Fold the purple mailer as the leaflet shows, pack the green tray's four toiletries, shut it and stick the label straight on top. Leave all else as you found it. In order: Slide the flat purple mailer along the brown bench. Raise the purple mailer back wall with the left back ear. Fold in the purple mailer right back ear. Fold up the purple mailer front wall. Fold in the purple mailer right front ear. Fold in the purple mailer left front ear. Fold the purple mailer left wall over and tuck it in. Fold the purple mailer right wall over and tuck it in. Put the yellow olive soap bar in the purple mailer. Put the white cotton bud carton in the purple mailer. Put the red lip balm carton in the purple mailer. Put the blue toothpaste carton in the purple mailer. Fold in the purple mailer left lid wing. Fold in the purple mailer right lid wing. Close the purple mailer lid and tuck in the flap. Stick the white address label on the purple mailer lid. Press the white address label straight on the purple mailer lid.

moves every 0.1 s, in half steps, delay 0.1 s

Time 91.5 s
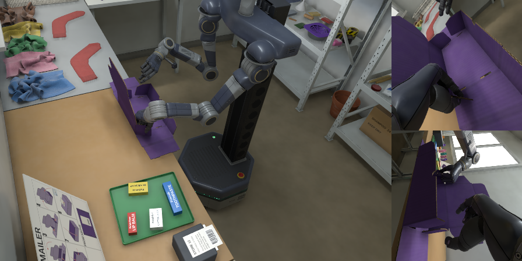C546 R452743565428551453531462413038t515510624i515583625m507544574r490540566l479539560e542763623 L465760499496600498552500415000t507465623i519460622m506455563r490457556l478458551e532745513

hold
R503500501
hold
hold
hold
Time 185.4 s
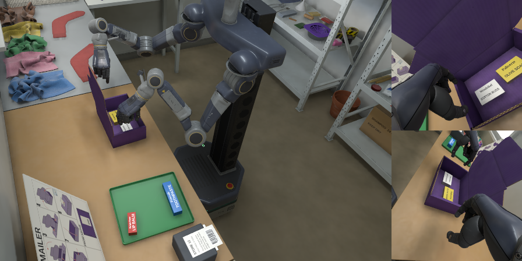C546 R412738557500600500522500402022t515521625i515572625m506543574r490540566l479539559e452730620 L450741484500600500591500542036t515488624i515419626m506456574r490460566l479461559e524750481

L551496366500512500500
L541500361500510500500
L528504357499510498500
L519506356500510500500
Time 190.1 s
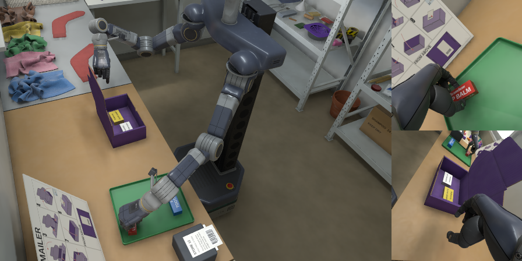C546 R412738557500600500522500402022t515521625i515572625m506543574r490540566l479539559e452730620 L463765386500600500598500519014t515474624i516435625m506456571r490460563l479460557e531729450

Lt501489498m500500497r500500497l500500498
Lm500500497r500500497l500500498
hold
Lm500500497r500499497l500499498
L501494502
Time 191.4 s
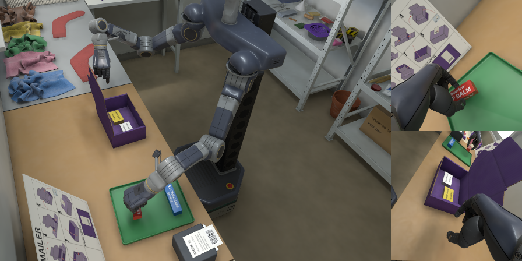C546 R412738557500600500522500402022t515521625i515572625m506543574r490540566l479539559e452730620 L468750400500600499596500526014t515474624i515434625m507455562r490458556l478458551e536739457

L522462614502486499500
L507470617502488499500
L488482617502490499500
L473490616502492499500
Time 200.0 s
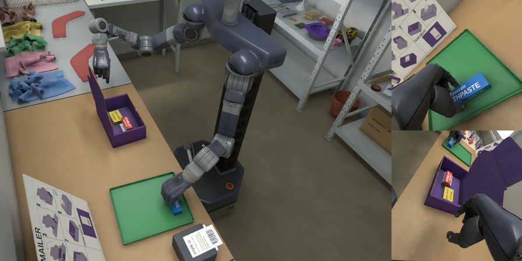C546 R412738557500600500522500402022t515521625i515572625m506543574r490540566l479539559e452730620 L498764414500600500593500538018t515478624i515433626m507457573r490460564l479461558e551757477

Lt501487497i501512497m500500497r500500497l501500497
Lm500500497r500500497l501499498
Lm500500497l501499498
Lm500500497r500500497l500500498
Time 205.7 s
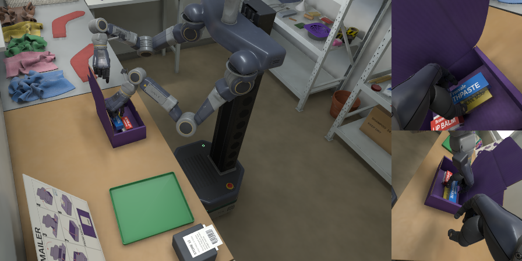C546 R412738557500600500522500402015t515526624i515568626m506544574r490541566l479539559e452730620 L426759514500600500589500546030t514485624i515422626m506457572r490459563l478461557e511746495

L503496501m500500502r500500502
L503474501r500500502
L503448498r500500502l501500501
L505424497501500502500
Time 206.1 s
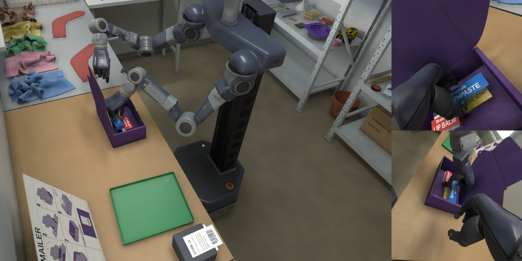C546 R412738557500600500522500402015t515526624i515568625m506544574r490541566l479539559e452730620 L426753514500600500589500547030t514485624i515422626m506457574r490459565l478461559e509744495

L509416492502502503500r500501501
L525432476504508509500e498490475
R505500497 L543454455509512518500
R520504482497494509500 L567474430516520528500
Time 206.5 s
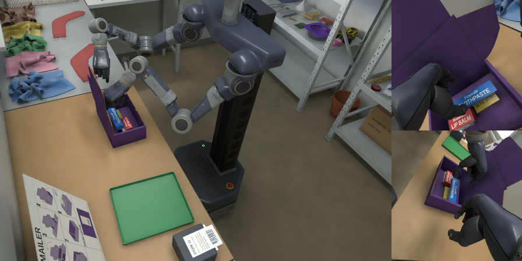C546 R412738557500600500522500402015t515526624i515568625m506544574r490541566l479539559e453730620 L429740511494600502590504543030t514485624i515422626m506457574r490460566l479461559e509742490

R539510468493488519500 L585486411520526535500
R553516453490484525500 L598490398522530541500
R559520447488480529500 L600490394525530546500
R554522451490482528500 L581492394530522545500
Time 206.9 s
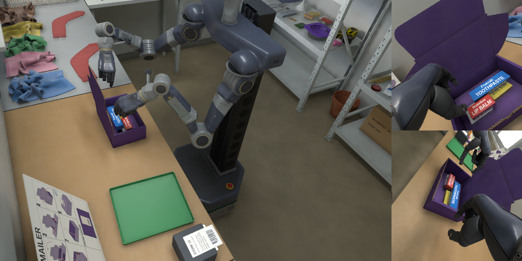C546 R420741549486599493531498405015t515526624i515568625m506544574r490541566l479539559e459739618 L447737492470593521593524527030t514485624i515422626m506457574r490460566l479461559e539758488

R543526460491486523500 L556496396536514541500
R521538474494490513500 L521504405546506534500
R503548486496496505500 L489508414552498528500
R496552493e524518504 L460510428546494520500
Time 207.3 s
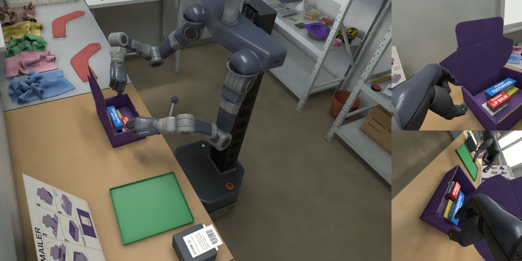C546 R427748541473595486540498409015t515526624i515568625m506544574r490541566l479539559e466746617 L455736471448570549585542531030t514485624i515422626m506457574r490460566l479461559e548761492

R493546497 L444510443537494516500
R497526499 L439508468524498511500
R501508502 L441508493512500504500
L451508520504500502500
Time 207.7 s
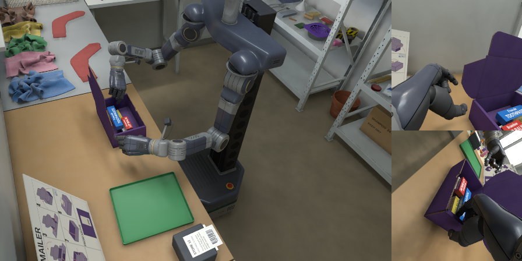C546 R425756540473595485540498408015t515526624i515568625m506544574r490541566l479539559e469748618 L443737460440551562580542543030t514485624i515422626m506457574r490460566l479461559e542759487

L466508536
L484504527
L496500512
hold
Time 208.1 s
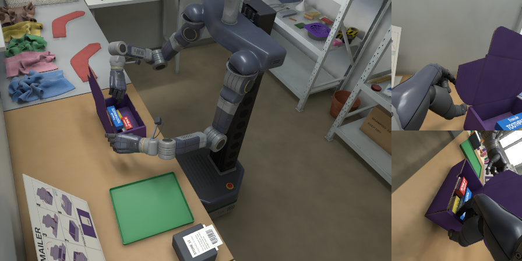C546 R425756540473595485540498408015t515526624i515568625m506544574r490541566l479539559e469748618 L436739465440550562580542543030t514485624i515422626m506457574r490460566l479461559e542759488

hold
L503498501
hold
hold
L501500502
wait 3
Rt500505500i500496500 L503498501t501497500i501503500
Lt501488498i501513498m500500498r500500499l500500499
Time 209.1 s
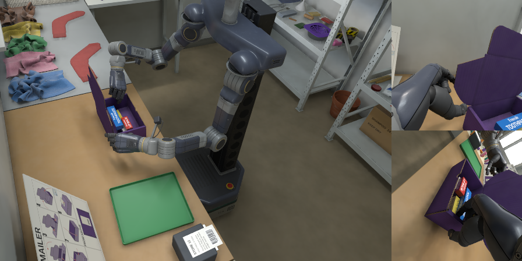C546 R425756540473595485540498408015t515526624i515568625m506544574r490541566l479539559e469748618 L436739466440550562580542543030t514485624i515422626m506457574r490460566l479461559e542759488

Rt500505500i500496500 Lt500497500i500504500m500499500r500499500l501500500
Rt500504500i500496500 Lt501487498i501512498m500500498r500500498l500500499
Rt500504500i500496500 Lt500503501i500495501m500500501r500500501l500500501
Rt500504500i500496500
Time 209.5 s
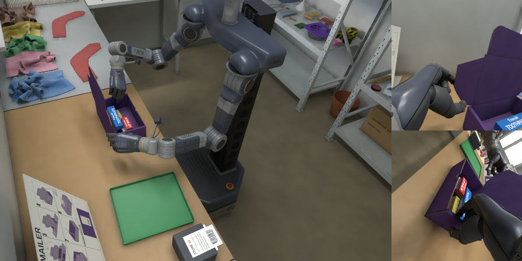C546 R425756540473595485540498408005t515533624i515562625m506544574r490541566l479539559e469748618 L436739466440550562580542543014t516474623i516433625m506457573r490460565l479461559e542759488

Rt500504500i501496500 Li499493501
Rt500504500i501496500
Rt500504500i500501500
Rt500501500i500499500
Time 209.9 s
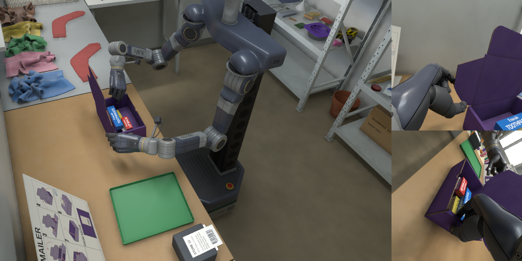C546 R425756540473595485540498408000t515537625i516560626m506544574r490541566l479539559e469748618 L437739466440550562580542543024t515480624i515426626m506457574r490460566l478461560e542759488

Rt501511496i502487496m500500499r500500499l500500499
Rt502522490i504475489m500500497r500500497l500500497
Rt504530485i506469484
Rm500500497r500500497l501500497
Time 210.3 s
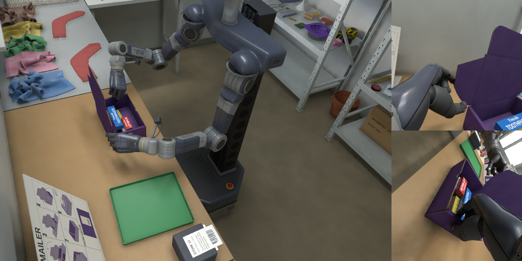C546 R425756540473595485540498408000t515539624i516557625m506544571r490540563l479539556e469748618 L436739466440550562580542543024t515480624i515426626m506457574r490460566l478461560e542759488

Rm500500497r500500497l501501498
Rm500500497l501501498
Rm500500497r500500497l500500498
hold
R502504499m500500497r500500497l500500498
R502514499
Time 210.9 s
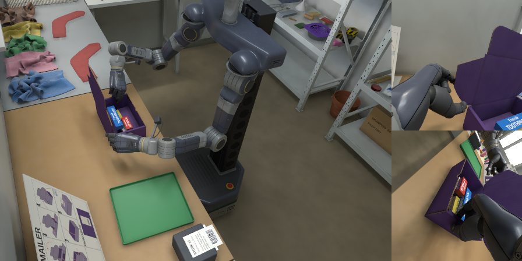C546 R425756540473595485540497409000t515539624i516557625m506544567r491540559l479540553e469748618 L436739466440550562580542543024t515480624i515426626m506457574r490460566l478461560e542759488

R501524502m500500497r499501498l500501498 L510498505
R501532502 L524498511496500501500
R500542500m500500497l500501499 L534498519491498504500
R500550500r500501499 L536498526483498506500
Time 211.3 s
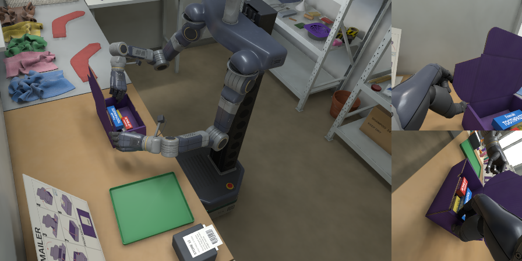C546 R426759540471594484540496408000t512539623i516556624m506545563r490541557l478541551e471749618 L442738469438552559578546542025t515480624i515425626m506457574r490460566l478461560e545761492

R500544500 L531496530479498509500
L524494530479500509500
R498540501505498497500t507530486m500500501r500502499 L514496522486500507500
Li501504499
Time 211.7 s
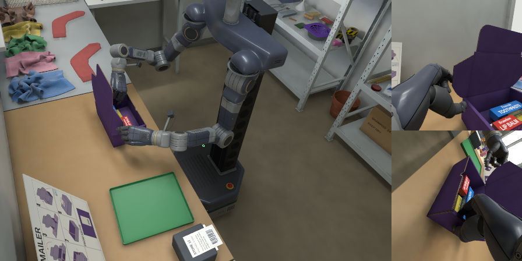C546 R425759540471594484540497408000t512538623i516555624m506546561r490542556l478541551e472750618 L447738473434555551575555537025t515480624i514423626m506457574r490460566l478461560e551763498

hold
L497500502i501505499
hold
L498498508496500501500
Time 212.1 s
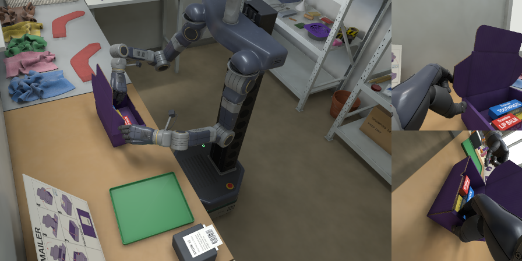C546 R425759540471594484540497408000t512538623i516555624m506546560r490543556l478541551e472750618 L447738473434555551575555536025t515481624i515424625m506457574r490460566l478461560e551763498

L497498521486498504500i501505500
L495500537474496508500
L491500552465494509500
L483500559459492507500i501503500
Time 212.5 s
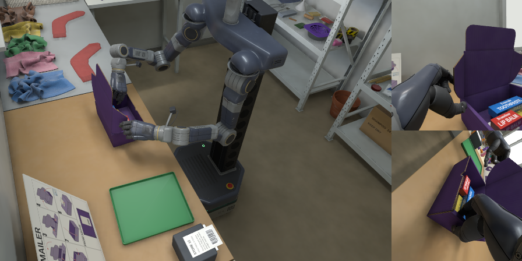C546 R425759540471594484540497408000t512538623i516555624m506546560r490543556l478541551e472750617 L447738480429561536570566527023t515481624i515428625m506457574r490460566l478461560e555763503

L473500561456488510500
L461502557456484510500i501500500
L450506547459482510500i501499500
L445506536464482507500i501498500
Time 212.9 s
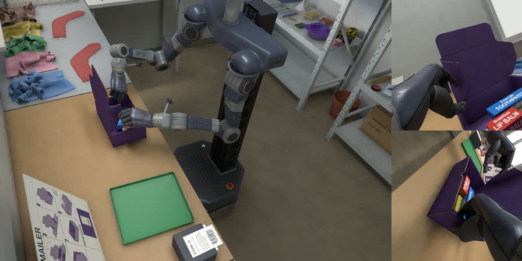C546 R426759540471594484540497408000t512538623i516555624m506546560r490543556l478541551e472750617 L438738489422563507563577512022t515481624i516429625m506457574r490460566l478461560e560764506

L448504522469482504500
L452500507478486503500i500497501
L455500493488492500500i499496501
L466500489i499495501
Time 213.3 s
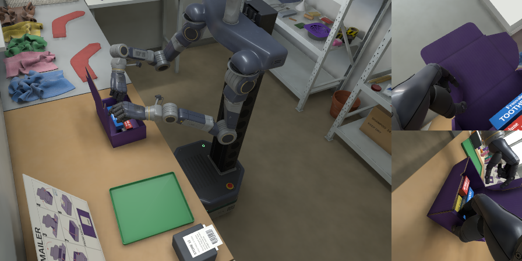C546 R426759540471594484540497408000t512538623i516555624m506546561r490543556l478541551e472750617 L429738490422561491561579507023t515480624i516428625m506457574r490460566l478461560e554763503

L483502492
L493502497i499495500
Li499495500
Li499495500
hold
